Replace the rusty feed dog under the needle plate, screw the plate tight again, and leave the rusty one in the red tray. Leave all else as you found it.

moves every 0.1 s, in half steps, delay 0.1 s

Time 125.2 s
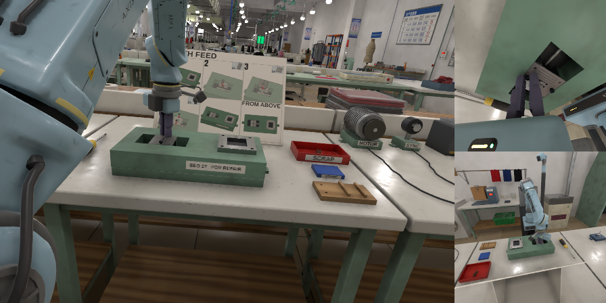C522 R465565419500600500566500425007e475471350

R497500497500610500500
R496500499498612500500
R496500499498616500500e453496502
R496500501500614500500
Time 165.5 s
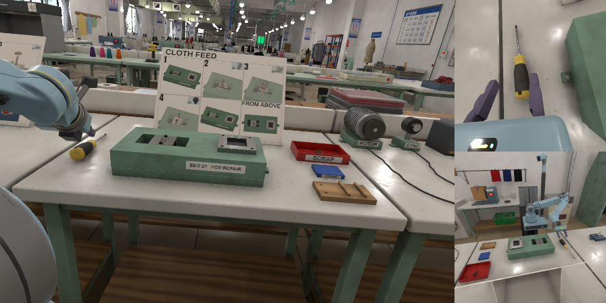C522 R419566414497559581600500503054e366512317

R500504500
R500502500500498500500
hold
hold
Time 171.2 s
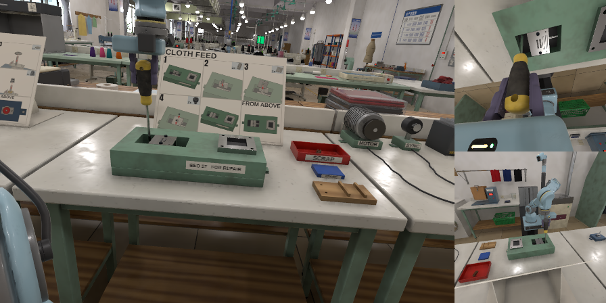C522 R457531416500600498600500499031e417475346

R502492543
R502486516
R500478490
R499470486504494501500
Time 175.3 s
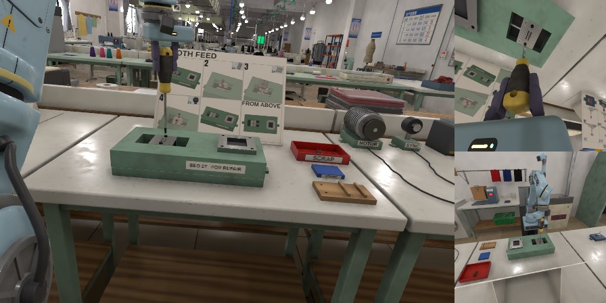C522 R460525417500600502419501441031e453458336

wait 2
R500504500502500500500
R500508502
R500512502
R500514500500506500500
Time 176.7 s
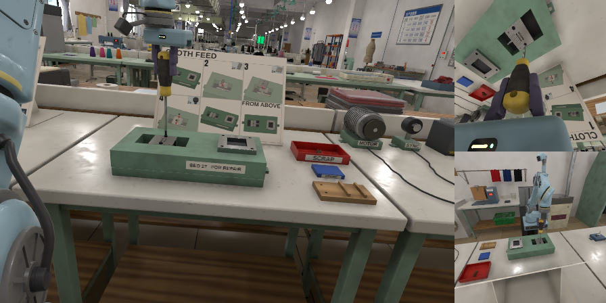C522 R460527421501600502411500546031e445461340

R510510508498598500500
R514510507498600500500
R513510505498600500500
R513510503498592500500
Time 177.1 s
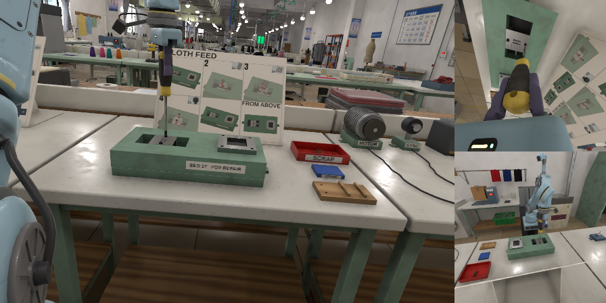C522 R462527423502600501471500596031e439466345

R510510500498560498500
R506510499498526498500
hold
hold
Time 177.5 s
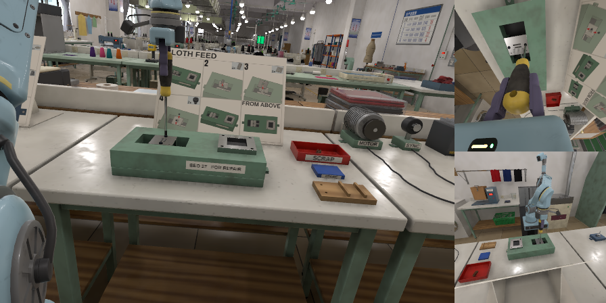C522 R463527423501600500496500600031e438467346

R500494498498496498500
R499478496498482498500
R494464491498448498500
R487466489500416498500
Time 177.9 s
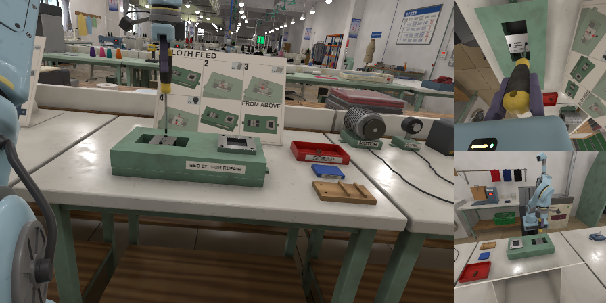C522 R463523422502600500477501597031e440465344

R481480480500400498500
R481488470500396500500e514470462
R484494465500392500500
R483498463500392498500
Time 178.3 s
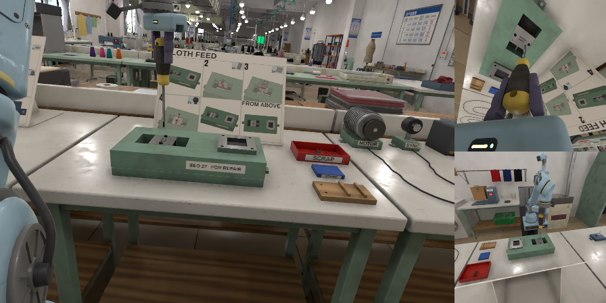C522 R459520417502600502415501552031e443458336

R487500460500392498500
R489500460498396498500
R493498463498402498500
R494498466500414500500
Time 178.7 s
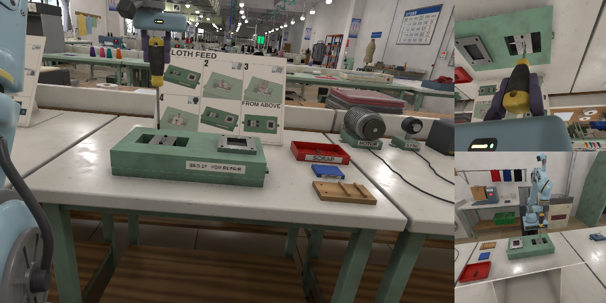C522 R457520409501600502401501484031e447454329

R499500476500438500500
R499500486500458500500
R498500492500476500500
R501498496500488500500
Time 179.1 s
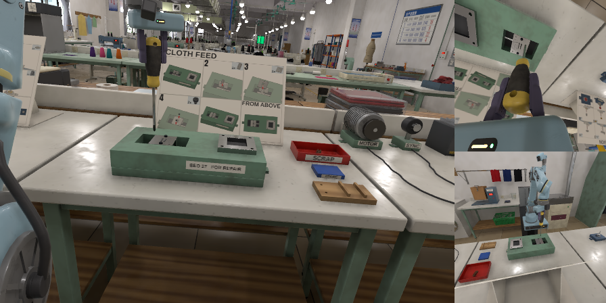C522 R456520404500600502418501443031e451451323

hold
R500500500
R500500498500500500500
hold
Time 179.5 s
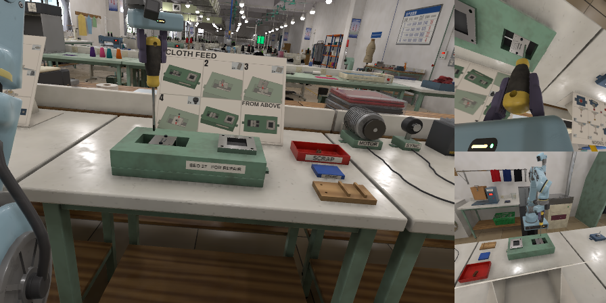C522 R456520404500600502419501442031e451451323

hold
R508512500
R516524498
R518524500
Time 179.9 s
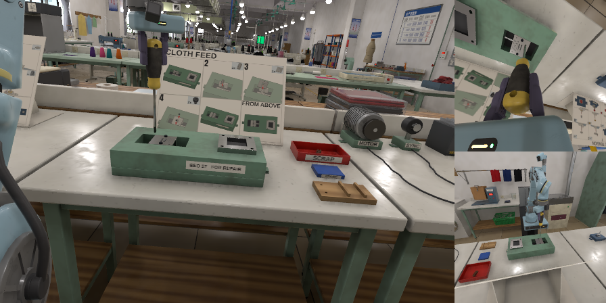C522 R458522404500600502419501442031e451451324

R512516499
R506508499500498498500
R504504499
hold
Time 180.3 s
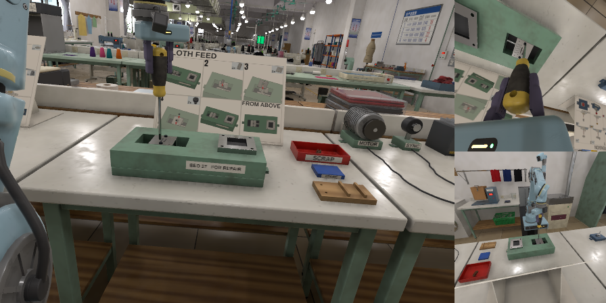C522 R460525403500600502419501441031e452451324

hold
R500500500
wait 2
R500504500500502500500
R500508502
R500512502
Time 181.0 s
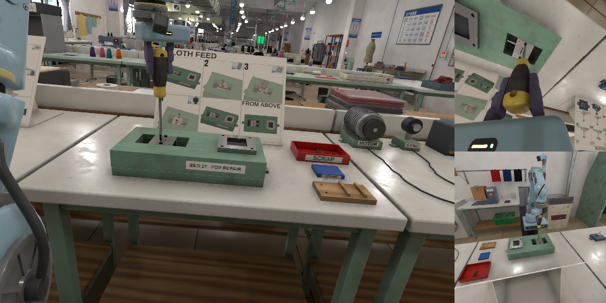C522 R460525404500600502419501442031e452451325

R500514500500506502500
R499510504502540502500
R496512511500576500500
R497512513500592500500
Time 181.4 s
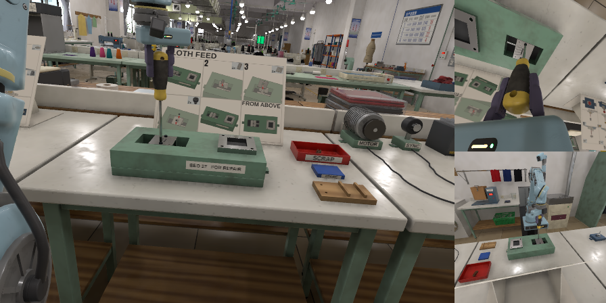C522 R460526404500600503409501459031e450452326

R499512515500598500500e471512517
R503512514500598502500e470514521
R505512513498596500500
R507512511500596500500
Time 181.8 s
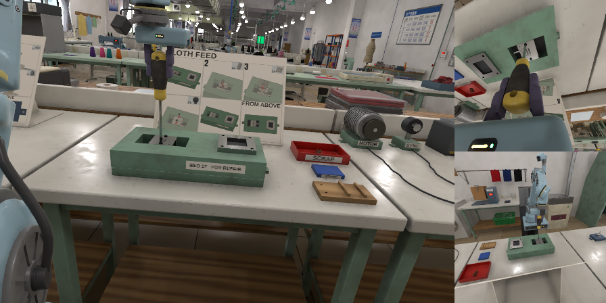C522 R460526407501600502405501530031e445454329

R509512510498596500500
R510512510498598500500
R512512508498596500500
R513512503498598500500
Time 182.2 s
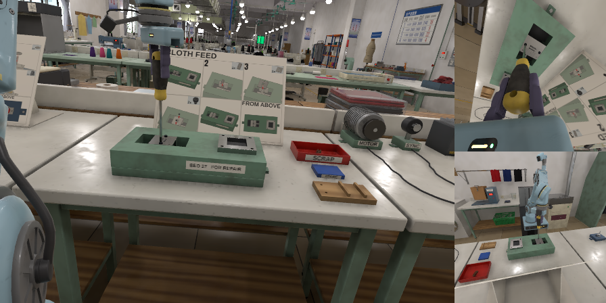C522 R461526409502600501449500586031e440457332

R513512501498590500500
R508512500498556500500
hold
R500510498498504498500
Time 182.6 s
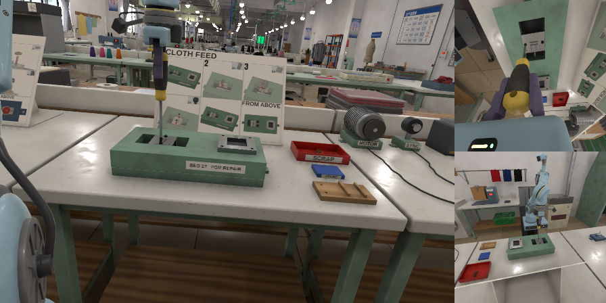C522 R464526410501600500498500600031e438458334

hold
hold
R506510499496530501500
R510510498496560501500e479514515
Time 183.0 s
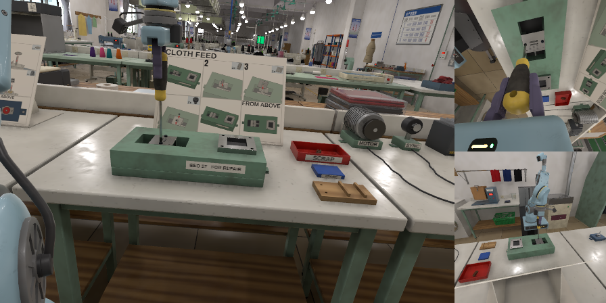C522 R464526410501600500501500600031e437459334

R509512496498572500500e473516514
R507512494498572500500
R506512492496572501500
R506512492496572501500
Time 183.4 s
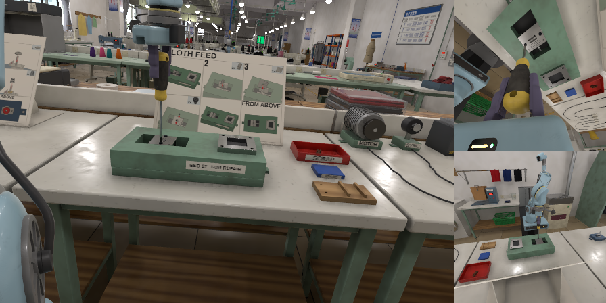C522 R466526409500600500551500586031e432461336

R506512490496574501500
R504512491496574501500
R504512489496574501500
R501512487496576501500
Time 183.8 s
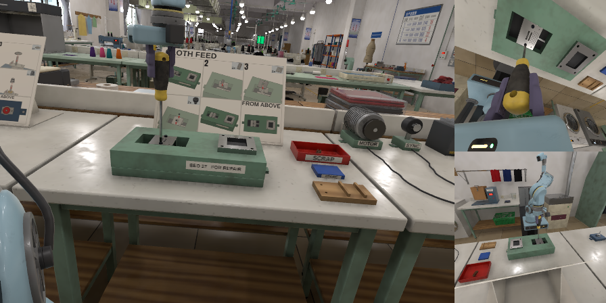C522 R467526408500600500588500548031e427464338

R499512488496574501500
R499512488496570501500
R498512492496546501500
hold
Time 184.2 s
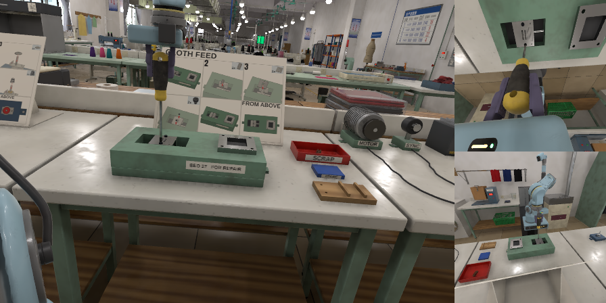C522 R468526406499600500600501502031e422467339

hold
R497512497496528501500e482518512
R498512492496544501500e474524514
R497512495498534500500
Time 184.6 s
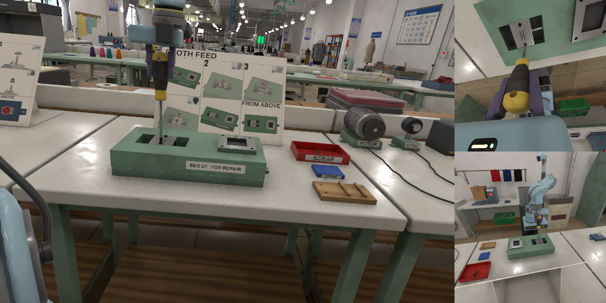C522 R468526406499600500599501488031e420469340

hold
hold
R496492499
R489474498502504500500
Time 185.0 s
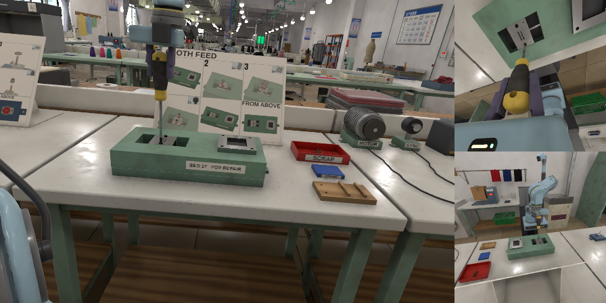C522 R468526405499600500598501480031e419469340

R467458501516500498500
R445446509529496500500
R430460516534492498500
R426494525534492494500
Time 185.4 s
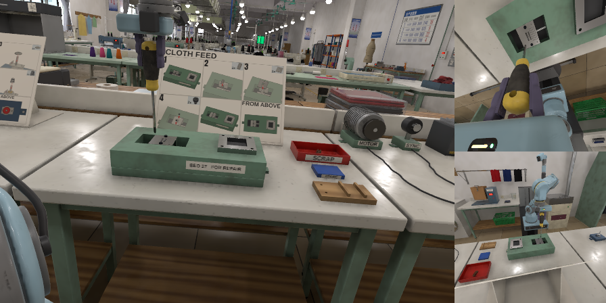C522 R459519406501599514598501482031e412466330

R424504528534492494500
R427508529534492494500
R427516531534490494500
R427520529534490496500
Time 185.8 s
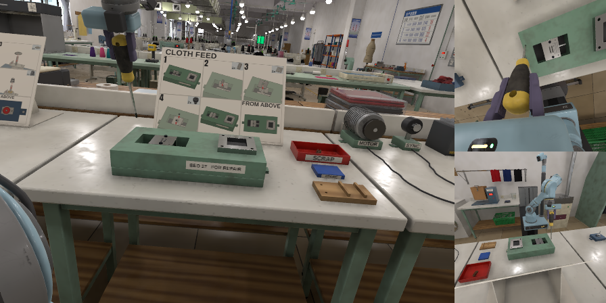C522 R442520413504592539599501488031e399469321

R429526533534490496500
R431534532534490496500
R433544532534490498500e453534484
R439550530533492499500e459534491
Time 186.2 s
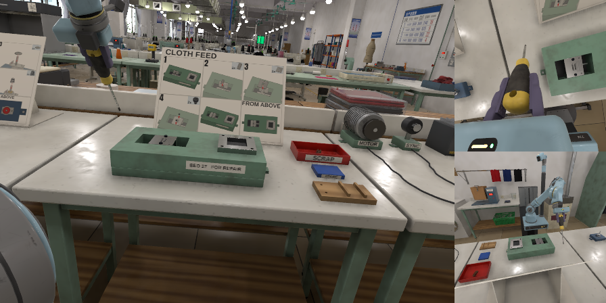C522 R427526420502579561600501496031e388475316

R452558525529492500500e474524496
R465562516524494499500e464544504
R474572512522494499500e442580513
R484584504518494500500e437602519
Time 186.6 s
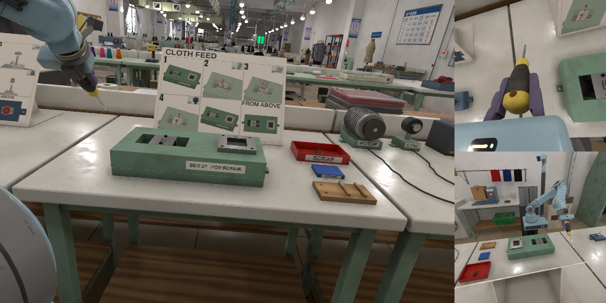C522 R417539425499565576600501501031e379487317

R498586498515496501500
R502576498510498500500
R501564494
R502554483
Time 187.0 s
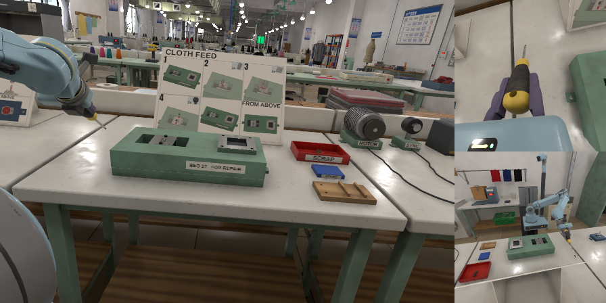C522 R416556424497557582600500503031e370505321

R501550477
R500560475
R499560480
R501554485
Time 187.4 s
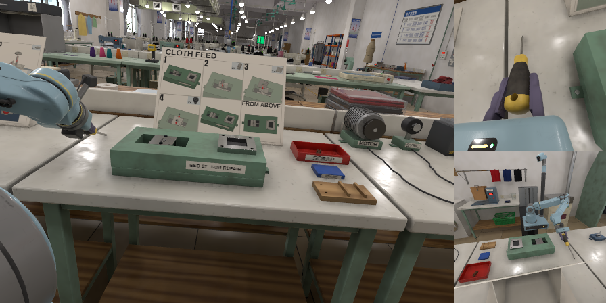C522 R417568420497556582600500503031e366516320

R499550488
R500542492
R499530496e497526505
R500516498e498514502
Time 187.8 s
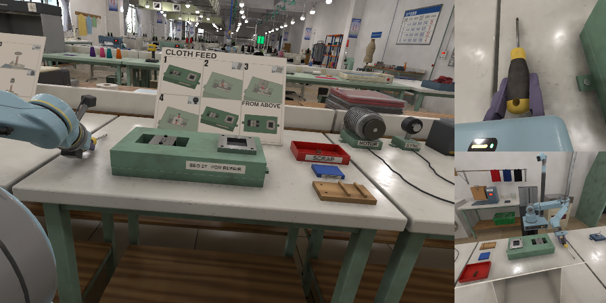C522 R417576418497556583600500503031e364523320

Re503498503
hold
hold
R500504500498500498525
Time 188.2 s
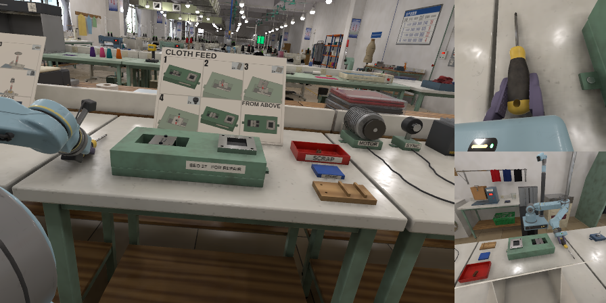C522 R417578418497556583600500504031e363525320

hold
R500502500496500501500
hold
hold
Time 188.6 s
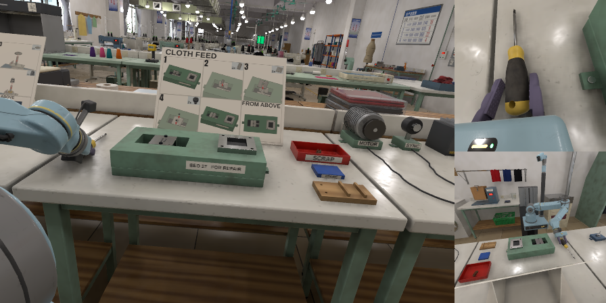C522 R417578418497557582600500504056e364525320

hold
hold
R504500501
R506492501
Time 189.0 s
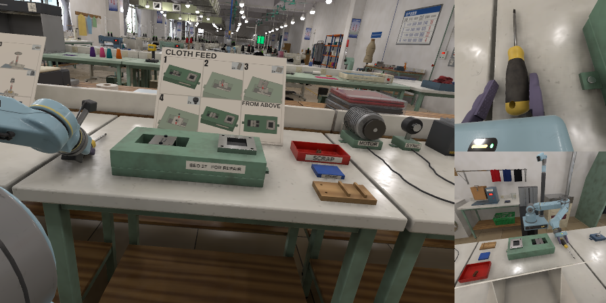C522 R417578418497557582600500504056e364525321

R506476499
R502456500
R500434500
R500418498
